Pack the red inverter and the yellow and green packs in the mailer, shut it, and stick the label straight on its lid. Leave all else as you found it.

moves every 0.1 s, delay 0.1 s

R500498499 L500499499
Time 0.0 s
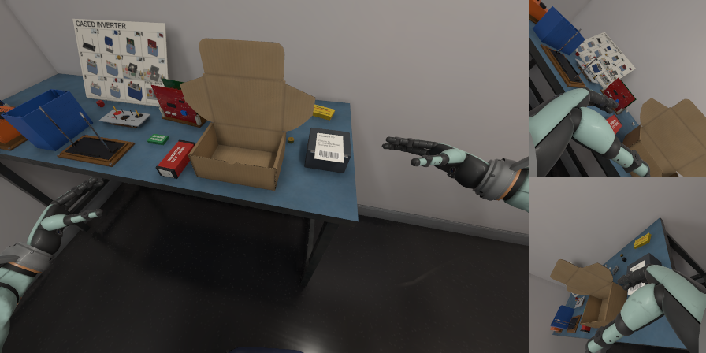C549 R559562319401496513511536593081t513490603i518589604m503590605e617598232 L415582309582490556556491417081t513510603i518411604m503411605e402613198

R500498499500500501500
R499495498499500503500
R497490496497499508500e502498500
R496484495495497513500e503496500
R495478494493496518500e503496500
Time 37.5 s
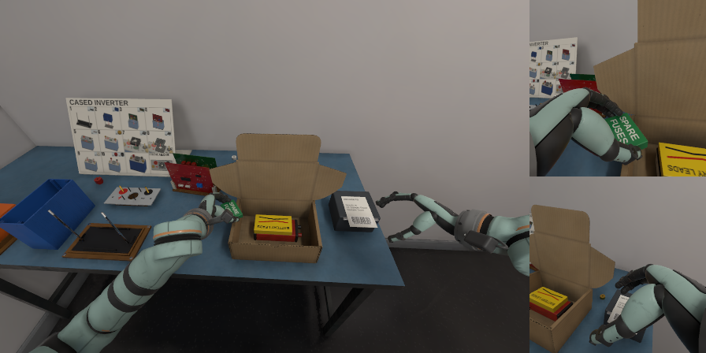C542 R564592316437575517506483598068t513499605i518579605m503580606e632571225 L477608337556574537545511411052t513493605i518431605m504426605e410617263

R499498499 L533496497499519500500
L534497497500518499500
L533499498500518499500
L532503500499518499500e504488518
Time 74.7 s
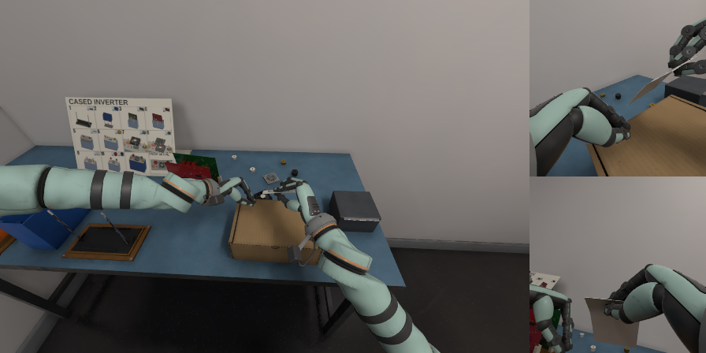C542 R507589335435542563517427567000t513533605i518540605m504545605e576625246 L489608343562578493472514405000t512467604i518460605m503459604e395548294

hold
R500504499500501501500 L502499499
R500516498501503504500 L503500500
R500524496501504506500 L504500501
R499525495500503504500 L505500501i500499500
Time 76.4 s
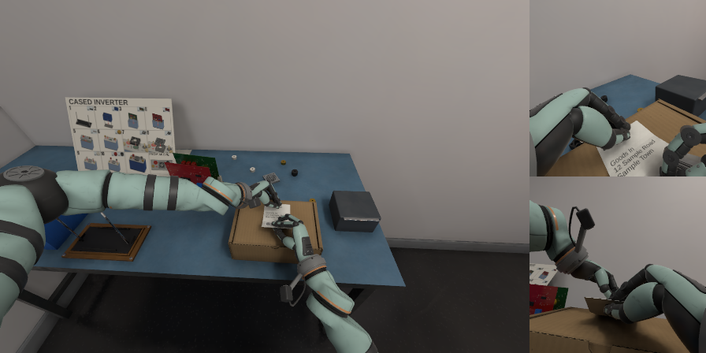C542 R506614327435538566525429565000t513533605i518540605m504545605e563630221 L508615347562578493472513405000t511467604i518460605m503459604e409558303

L501502488e498506498
R500500499 L499501486m500500501e495506497
L499501487e496505497
Le498503499
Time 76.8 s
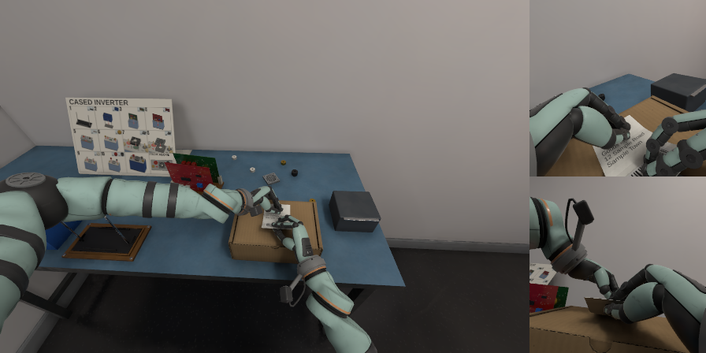C542 R506615328435538566525429565000t513533605i518540605m504545605e562630220 L508616342562578493472514405000t511467604i518460605m503459604e408561302

hold
L500500499500500500500
hold
Rt502506498i499496498m500499499
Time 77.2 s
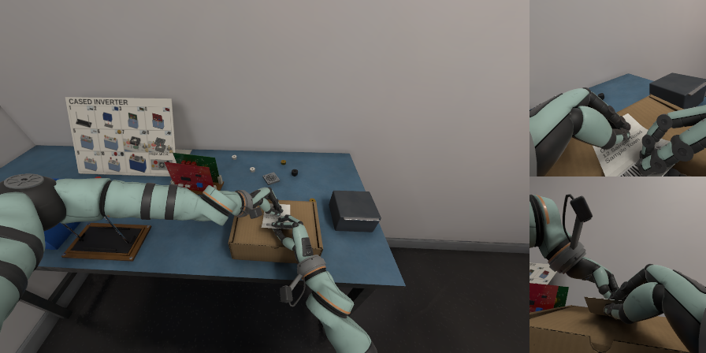C542 R506614327435538566525429565000t513533605i518540605m504545605e562630220 L508616342562578493472514405000t511467604i518460605m503459605e408561302

Rt500501500i500499500m500499500
Rt500499500i500501500m500501500
Rt500499500i500502501m500502500
Rt500498500i500503501m500503500
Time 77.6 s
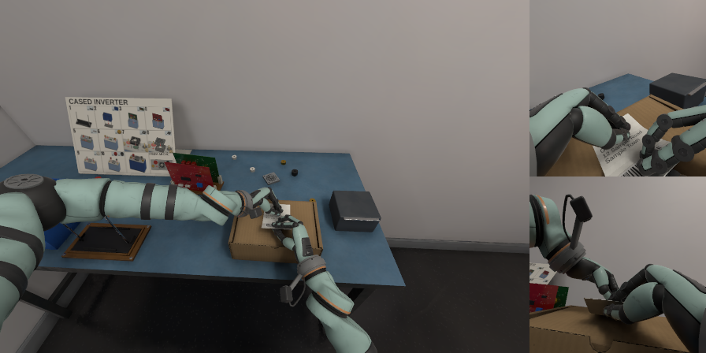C542 R506614327435538566525429565000t513531605i518540605m504545605e562630220 L508616342562578493472514405000t511467604i518460605m503459605e408561302

Rt500498499i500504501m500504500
Rt500492499i500512500m500508500
Rt500491499i500508499
Rt500491500i500510500m500504501
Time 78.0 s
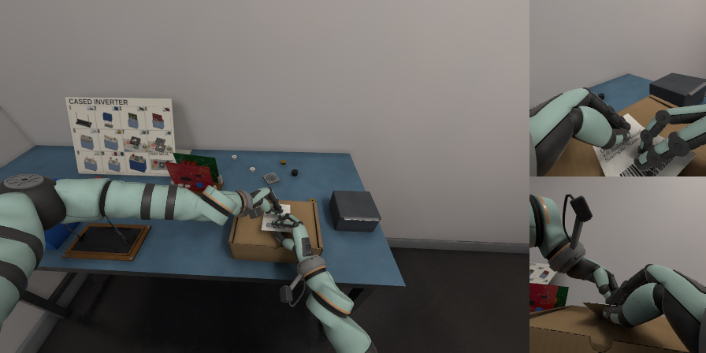C542 R506614328435538566525429565009t513527604i518546606m504551604e562630220 L508616342562578493472514405000t511467604i518460605m503460605e408561302

Rt501493500i500506500 L500500498
R501498496 Lt501496499
R500498491
R500497487
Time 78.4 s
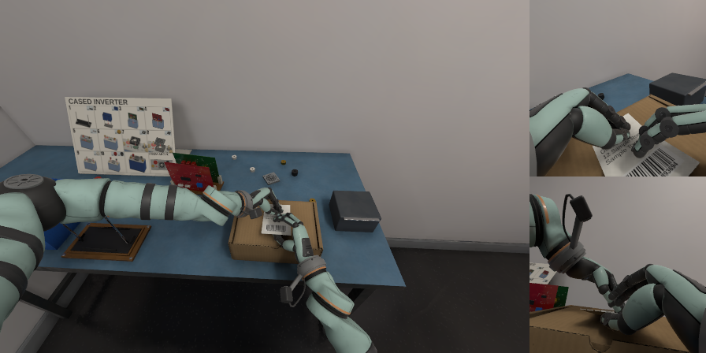C542 R506614326435538566525429565021t512520604i518553605m504553605e562630219 L508616341562578493472514405000t511467604i518460605m503460604e408561301

R500497486t501501501
R502497484t500505501 L500500496
R507493481 L499501489
R516488481502500501500t500505500 L499501482
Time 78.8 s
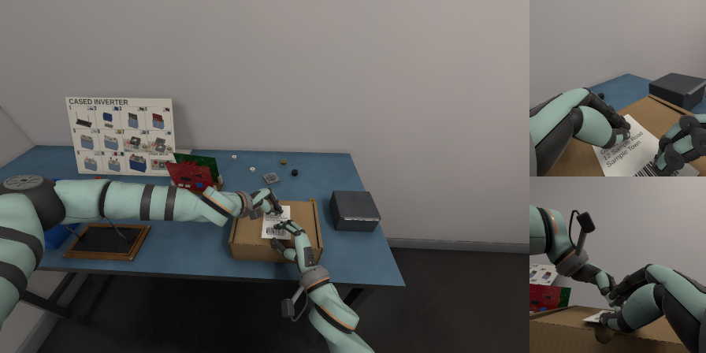C542 R507613320435538566525429565019t513522605i518554605m504553605e563630214 L508616340562578493472514405000t511467604i518460605m503459605e408561301

R527483486503500503500 L499501479
R536480491504500504500 L499502478e493507495
R541479495505500504500 L500502479e495506496
R542479497505500505500 L500502479e495506496
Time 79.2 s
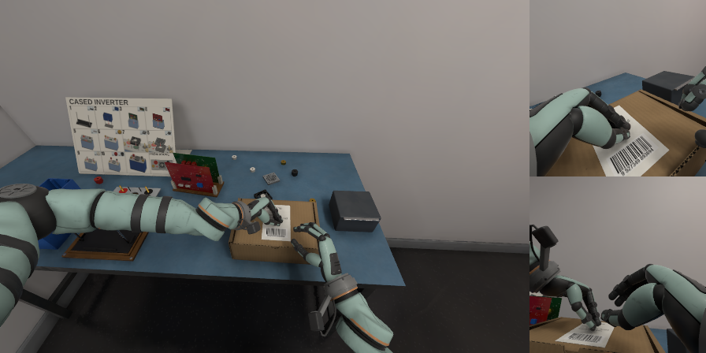C542 R520606315434532568528427562016t513525605i518554605m504553605e572628209 L507617332562578494472514405000t512466604i518459605m503459605e404564300

R541479497504500505500 L499501479e495507496
R536481497504500504500 L498501479e495507496
R529484498504500503500 L498501481e496506496
R520489498503500502500 L499499485e497504497
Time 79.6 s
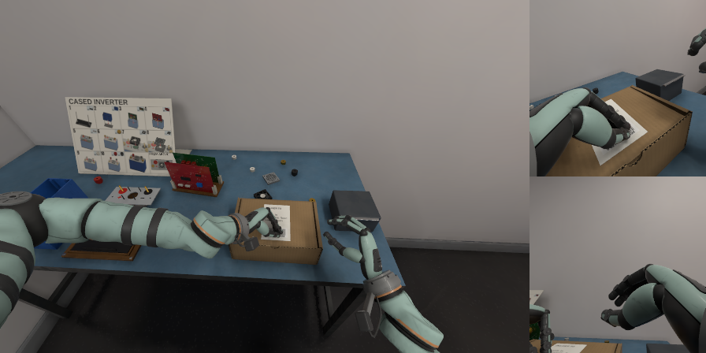C542 R536597314432524569532425558016t513525605i518554605m504553605e586623206 L506617324562578494473514405000t512466604i518459605m503459605e402567298

R509494499 L499496489e498500499
R502497499501501501500 L499494493e499497500
L499495497e500497500
Le500499500
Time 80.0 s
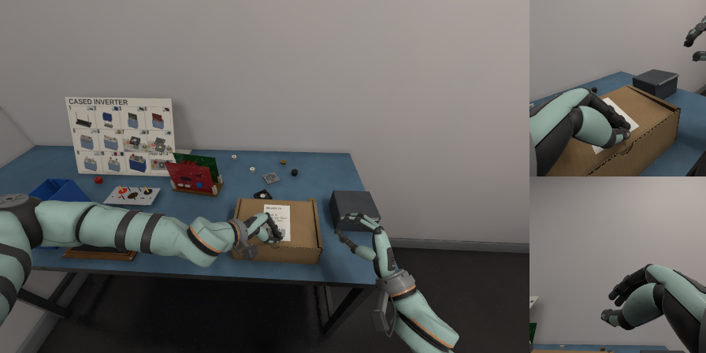C542 R540595314431521570534425556016t513525605i518554605m504553605e588622205 L506616320562578493472514405000t512466604i518459605m503459605e401567297

hold
hold
Rt499495500i500505500m500505500 L491487499t501498500i500499500m500499500
Rt499490500i500510500m500511500 L480477497501500498500t501507501i501490502m500491501
Rt500488500i500511500m500512500 L467480491503500495500t500517501i502477502m499482501
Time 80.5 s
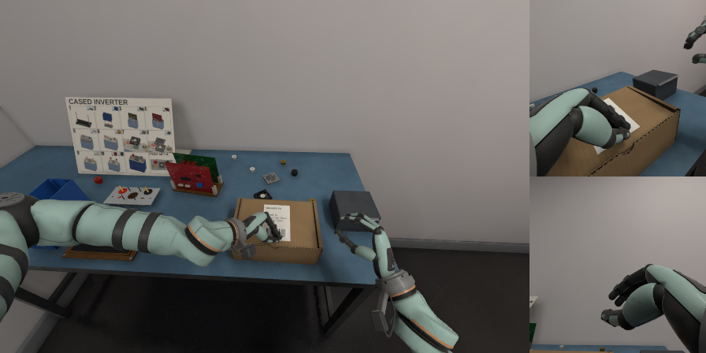C542 R540595314432521570534425556017t513524605i518554605m504554606e588622205 L504614320562578493472514405000t512467604i518459605m503459605e399565296

R499499499 L457489484505500493500t500521500i502477501m500481500e456496462
Rt500496500 L452495480506500492500i499482499m501488499
L451499478506500491500t501508499i499491498m501490499
L452500479507500490500
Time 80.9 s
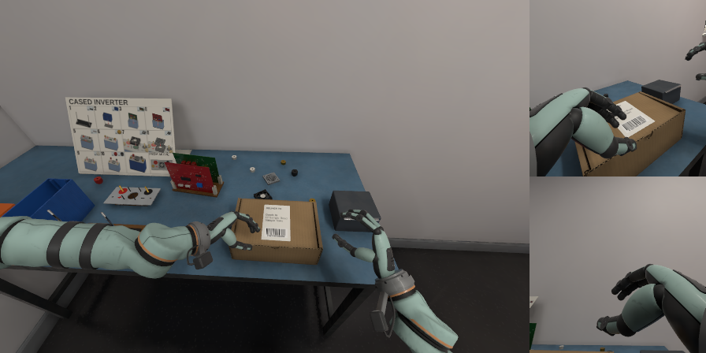C542 R540596314431521570534425556039t513513605i518565605m504566606e588622205 L488608315569572499474523406033t512485605i519438607m503440605e381562281

L455500479507501490500t501500500i499499499
L461501481506501492500e478508438
L468502483504501493500
L472501485504501494500
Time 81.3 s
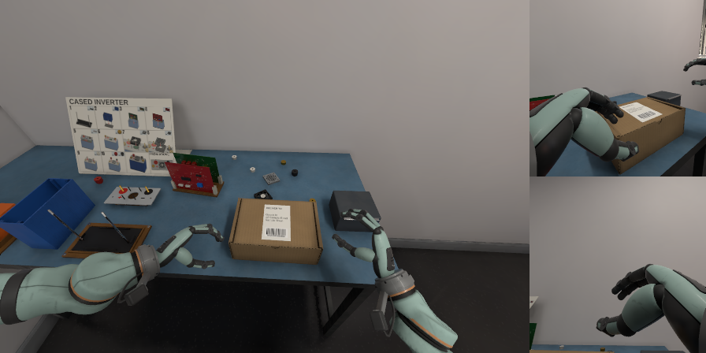C542 R540596314431521570534425556040t513513605i518565605m504566606e588622205 L468607307578562505478535409040t513487604i518435605m504434605e367565253

L471501487504500495500
L470502488504499495500e514547429
L480501492e512528456
L493500497501499498500
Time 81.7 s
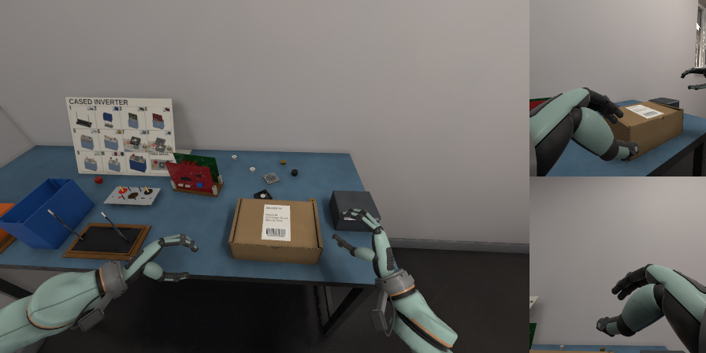C542 R540596314431521570534425556040t513513605i518565605m504566606e588622205 L456608301583555507480542411040t513487604i518434605m504434605e368581223

hold
hold
hold
hold
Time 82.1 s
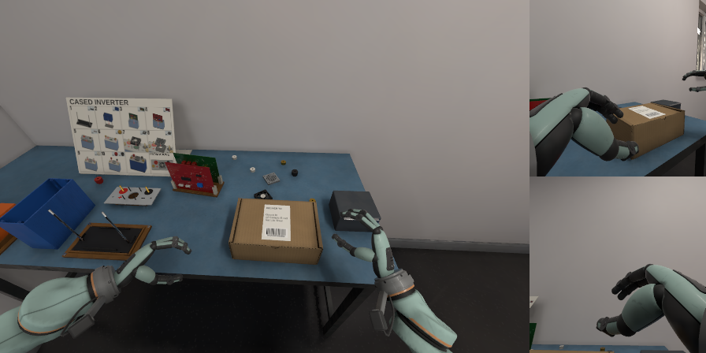C542 R540596314432521570534425556040t513513605i518565605m504566606e588622205 L454608300584554508481543412040t513487604i518434605m504434605e370584219

hold
hold
hold
hold
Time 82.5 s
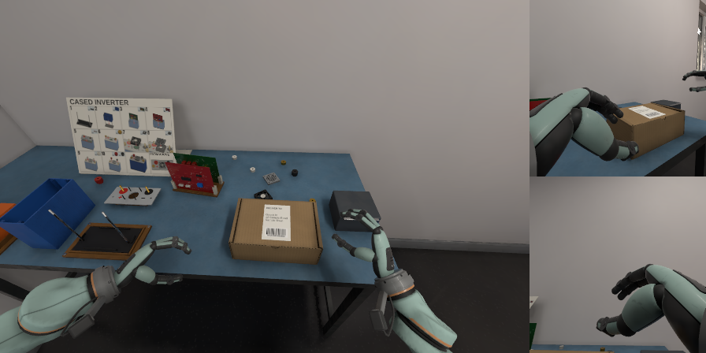C542 R540596314432521570534425556040t513513605i518565605m504566606e588622205 L454608300584554508481543412040t513487604i518434605m504434605e370584219

hold
hold
hold
hold
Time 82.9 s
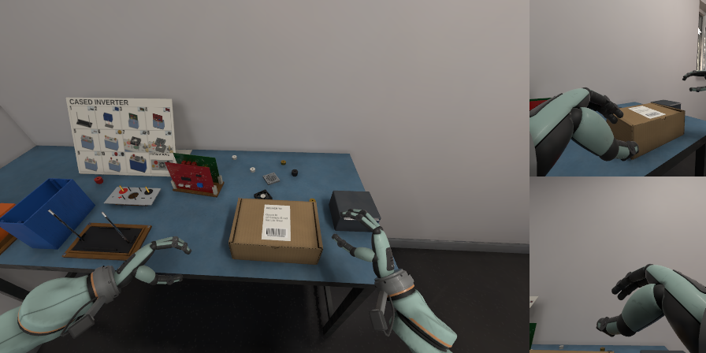C542 R540596314432521570534425556040t513513605i518565605m504566606e588622205 L454608300584554508481543411040t513487604i518434605m504434605e370584219

hold
hold
hold
hold
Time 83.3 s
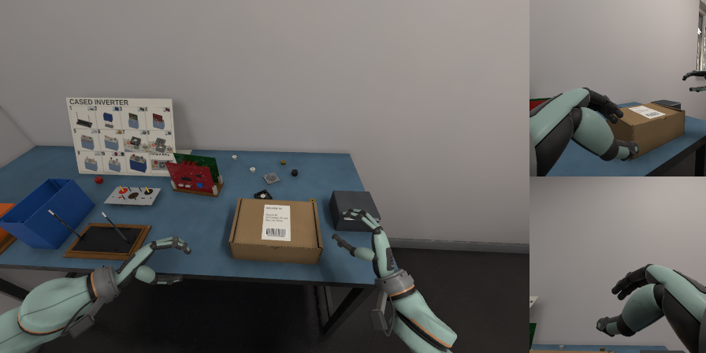C542 R540596314432521570534425556040t513513605i518565605m504566606e588622205 L454608300584554508481543411040t513487604i518434605m504434605e370584219

done
